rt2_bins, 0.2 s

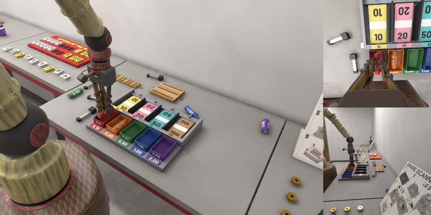R 300 223 70, -1 0 -100, 42 -91 -1, 18. Base. Camera 93 -507 630, 43 68 -60, 86 -51 4

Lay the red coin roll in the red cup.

0 128 128 126 128 128 128 232 128 128 128
